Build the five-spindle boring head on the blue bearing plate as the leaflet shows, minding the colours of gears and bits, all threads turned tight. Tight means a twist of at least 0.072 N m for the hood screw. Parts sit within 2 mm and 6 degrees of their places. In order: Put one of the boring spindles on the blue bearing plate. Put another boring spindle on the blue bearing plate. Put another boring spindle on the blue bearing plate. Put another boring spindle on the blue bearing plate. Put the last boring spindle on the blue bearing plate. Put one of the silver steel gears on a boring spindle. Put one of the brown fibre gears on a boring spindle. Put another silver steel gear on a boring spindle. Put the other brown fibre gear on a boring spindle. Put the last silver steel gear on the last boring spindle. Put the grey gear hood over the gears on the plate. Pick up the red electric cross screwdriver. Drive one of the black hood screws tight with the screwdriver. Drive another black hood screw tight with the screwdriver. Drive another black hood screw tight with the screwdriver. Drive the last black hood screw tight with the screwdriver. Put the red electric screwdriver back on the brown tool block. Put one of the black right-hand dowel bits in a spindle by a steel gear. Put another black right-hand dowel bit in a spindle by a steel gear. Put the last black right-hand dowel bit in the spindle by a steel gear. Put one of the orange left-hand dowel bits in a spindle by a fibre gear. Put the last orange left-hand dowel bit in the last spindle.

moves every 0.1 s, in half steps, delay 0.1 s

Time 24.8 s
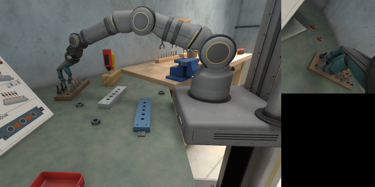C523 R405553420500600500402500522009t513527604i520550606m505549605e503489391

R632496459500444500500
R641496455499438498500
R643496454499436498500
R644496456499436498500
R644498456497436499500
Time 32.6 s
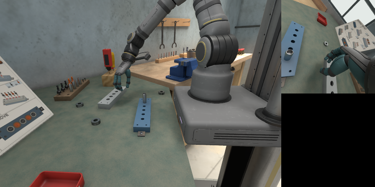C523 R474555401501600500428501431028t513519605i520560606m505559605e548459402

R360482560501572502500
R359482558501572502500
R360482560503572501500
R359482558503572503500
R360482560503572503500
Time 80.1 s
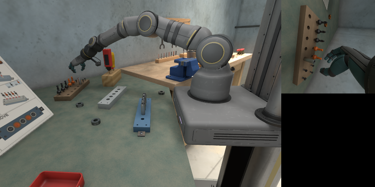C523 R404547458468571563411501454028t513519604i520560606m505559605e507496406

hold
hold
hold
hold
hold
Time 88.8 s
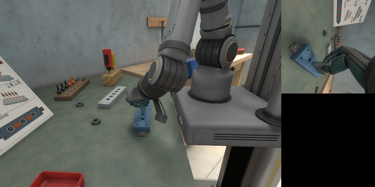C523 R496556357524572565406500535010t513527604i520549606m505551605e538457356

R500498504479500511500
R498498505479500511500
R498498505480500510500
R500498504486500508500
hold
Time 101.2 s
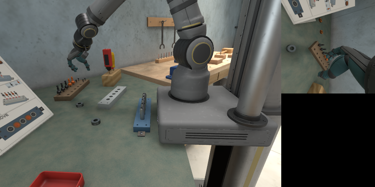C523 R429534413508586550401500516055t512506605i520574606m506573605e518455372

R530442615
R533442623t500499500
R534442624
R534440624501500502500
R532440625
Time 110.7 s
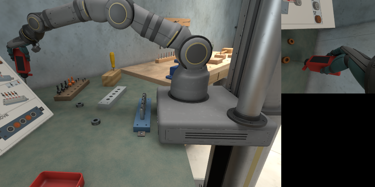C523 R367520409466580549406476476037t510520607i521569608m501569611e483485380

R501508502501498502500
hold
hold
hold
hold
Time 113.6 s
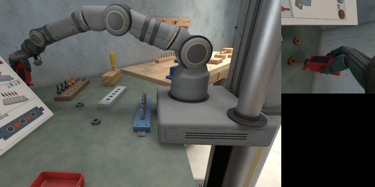C523 R364532408465580549407475475037t510520607i521569608m501569611e481489380

hold
R506496498
R513496495
R522496491499500498500
R531494487500502496500
R537496485
R539494484500500496500
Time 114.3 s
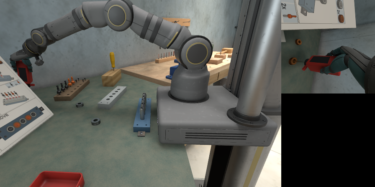C523 R367532407466580549406476475037t510520607i521569608m501569611e483485378

R539496484500500494500
R539494484500500494500
R544496482500500494500
R549496478500500494500
R559496476499500492500
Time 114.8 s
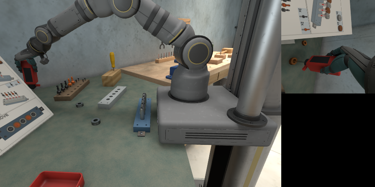C523 R376532403469582549405479475037t510520607i521569608m501569611e489476374

R568494470501500491500
R576494469500500489500
R581494467500500489500
R583496466499502487500
R582496464500500489500
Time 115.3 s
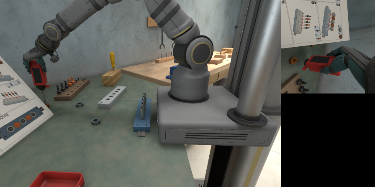C523 R391531397474583549404486475037t510520607i521569608m501569611e499466368

R582496462
R578496459500500496500
R576498454
R572498449
R570498443
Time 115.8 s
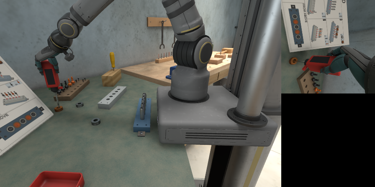C523 R407531389478585549404490475037t510520607i521569608m501569611e513458361

R566498440
R565498437
R562496436
R559496439
R553496444
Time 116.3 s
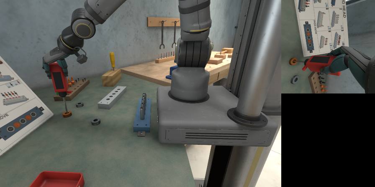C523 R424531374479585549404490475037t510520607i521569608m501569611e528457351

R545496451
R535496460
R525496472
R515498483
R506498493
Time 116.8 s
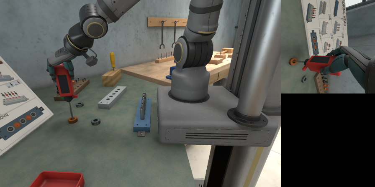C523 R434531364479585549404490475037t510520607i521569608m501569611e539458344

R501498497
hold
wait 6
R499500503
hold
hold
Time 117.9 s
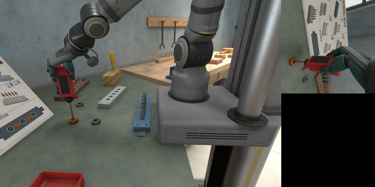C523 R435531362479585549404491475037t510520607i521569608m501569611e540458344

hold
R499494503
R499490503
R498484501
R500480500
R500474500e509498505
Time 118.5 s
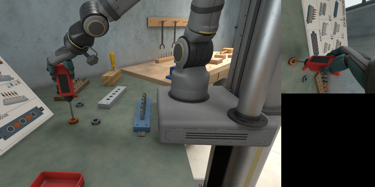C523 R435530363479585549404491475037t510520607i521569608m501569611e540458344

R498470505
R489468515
R478468531498500501500
R457476554494500507500
R442486576489500511500
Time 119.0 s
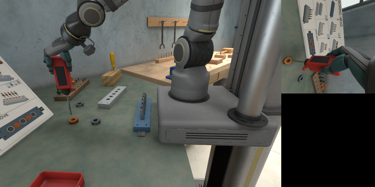C523 R432524365479585549404490475037t510520607i521569608m501569611e540456347

R436494582488500513500
R441498576488500513500
R446500568490500513500
R450500562491500510500
R449500555491500510500
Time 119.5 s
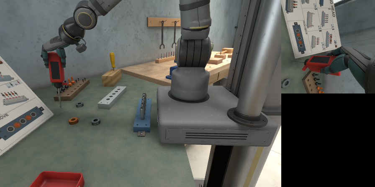C523 R419523381472586542405480476037t510520607i521569608m501569611e529454359

R449500549493498509500
R447500545491498510500
R447500545491500510500
R433500547489500511500
R418502547488500513500
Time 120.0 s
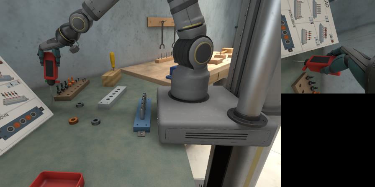C523 R408524392466586537407472478037t510520607i521569608m501569611e518455370

R396502547486498514500
R379502541483498518500
R367502535483498518500
R361504525482500520500
R367506518484500519500
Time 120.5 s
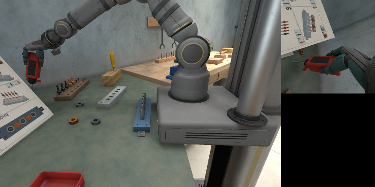C523 R383525401457586528410461480037t510520607i521569608m501569611e502465385

R384512513485500517500
R412516512488500513500
R445520509
R471518503
R488512498
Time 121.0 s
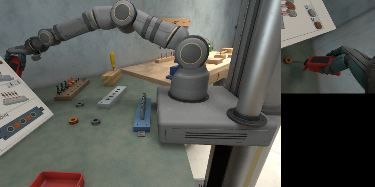C523 R361528404449584521414451485037t510520607i521569608m501569611e485487393

hold
hold
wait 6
R502496499
R502494499
hold
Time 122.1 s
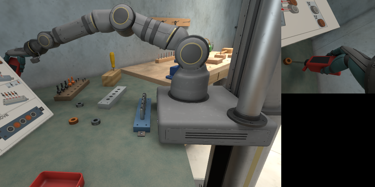C523 R360530403448583520414451484037t510520607i521569608m501569611e484490393

hold
hold
R499504498
R495512493
R492520490
R491522489
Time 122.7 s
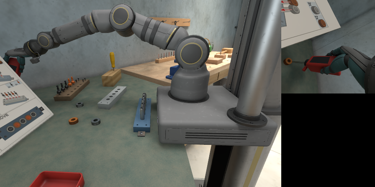C523 R360530403449583520414451484037t510520607i521569608m501569611e484490392

R492522490
R492518490
R493516492
R493512494
R497508497
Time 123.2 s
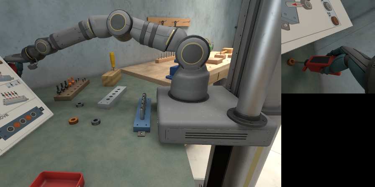C523 R358535401449583520414451485037t510520607i521569608m501569611e481495391

hold
hold
hold
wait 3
R505494502502500499500
R509492507
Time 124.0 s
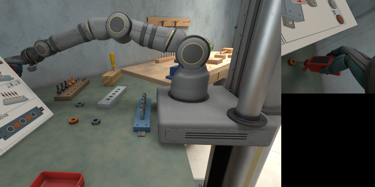C523 R357537400448583520414451484037t510520607i521569608m501569611e481496390

R516490513505500496500
R523488519506500493500
R529488518509500490500
R533486517508500488500
R536486513508500488500
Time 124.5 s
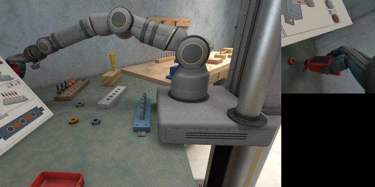C523 R360536402451584523413454483037t510520607i521569608m501569611e483491391

R539488510508500488500
R545488505510500487500
R553486498512500487500
R567484490515500483500
R577486481518500480500
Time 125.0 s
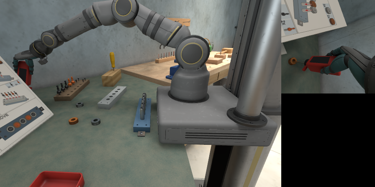C523 R370534405460587530409465480037t510520607i521569608m501569611e488481390

R580486474517500478500
R580488467517500478500
R581492467512500482500
R585494470508500488500
R586496473
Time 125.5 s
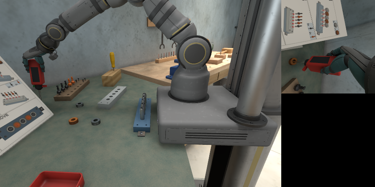C523 R387531400472587540405481476037t510520607i521569608m501569611e498467380

R585498476
R584498474501502497500
R584500472
R585498470
R583500470
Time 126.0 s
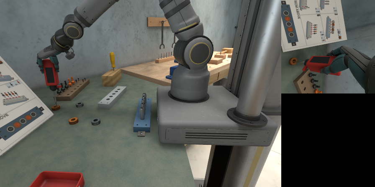C523 R406531394475587542404484476037t510520607i521569608m501569611e512458372

R577498471
R569500474
R564500476
R560498478
R556496477
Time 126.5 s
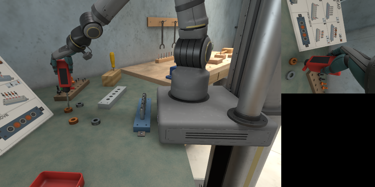C523 R421531388475587542404484476037t510520607i521569608m501569611e525453364

R550496479
R544496482
R534496488
R525496492
hold
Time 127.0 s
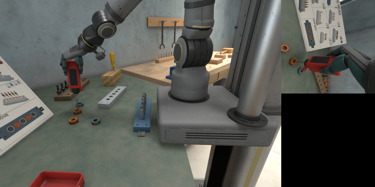C523 R434531383475587542404484476037t510520607i521569608m501569611e536453359

R504498498
hold
hold
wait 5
R499500503
hold
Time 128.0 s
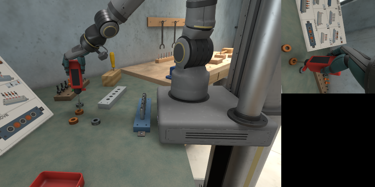C523 R436531383476587542404485476037t510520607i521569608m501569611e537453359

hold
hold
R498496501
R498492501
R498486501
R500480500
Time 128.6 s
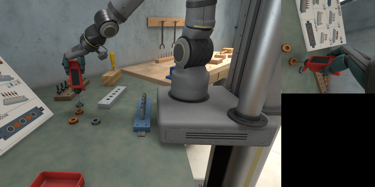C523 R435531383476587542404485476037t510520607i521569608m501569611e537453359

R501474502
R500468504
R501464517
R503462533500502500500
R508464566501508497500
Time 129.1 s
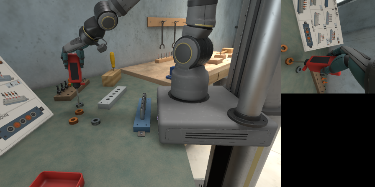C523 R436525384476587542404485476037t510520607i521569608m501569611e541452364

R510466598501516497500
R513468627503520497500
R515470641503522497500
R517470647502522495500
R518472648502522495500
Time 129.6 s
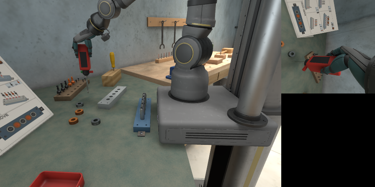C523 R438518408483587546402487488037t510520607i521569608m501569611e541451367

R517472651502522495500e465500532
R517472651503522497500e466502544
R517472651503522497500
R518474648503522497500
R517472647503522497500e497514603
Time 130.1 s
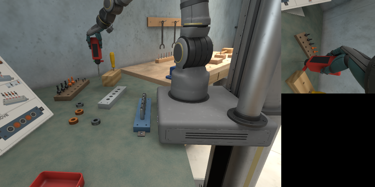C523 R442513438493587548400491503037t510520607i521569608m501569611e534451376

R515474643503522497500e501520608
R514480628503520497500e502526599
R511490606503518497500e497528581
R507506569e497522555
R503512540e501514534
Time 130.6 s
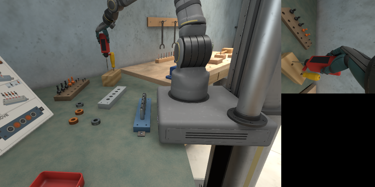C523 R446509470505587549402494520037t510520607i521569608m501569611e534456398

Re500506515
R499504503
R497500499503500501500
hold
hold
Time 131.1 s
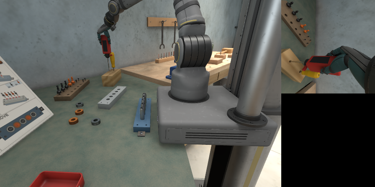C523 R447511473505586550402494521037t510520607i521569608m501569611e534458402

hold
hold
hold
hold
R501496497
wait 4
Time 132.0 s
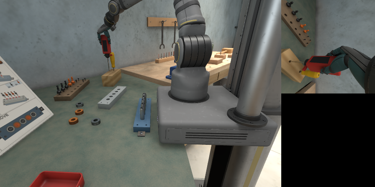C523 R447510473505586550402493521037t510520607i521569608m501569611e534457402

R497504499501500497500
R495512498
R495516498501500497500e497506510
R495518498e500506511
R497518499e502504510
R499518498
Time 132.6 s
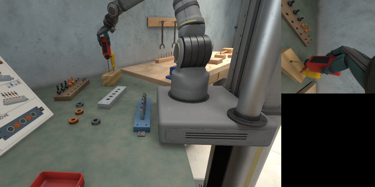C523 R446513473506586551402495521037t510520607i521569608m501569611e533458403

hold
hold
hold
R500506500
R500516500
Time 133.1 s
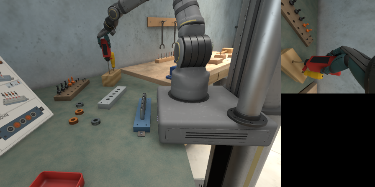C523 R446516473506586551402495521037t510520607i521569608m501569611e533458404

R500534500
R497546499e495508513
R497554499e494512518
R499554498e495512519
R499544498e495510515
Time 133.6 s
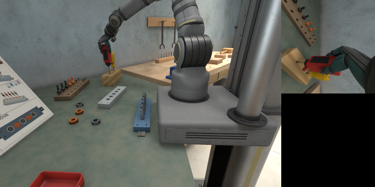C523 R446523473506586551402495521037t510520607i521569608m501569611e532460406

R499530498e496506512
R499514498
R500504500
hold
hold
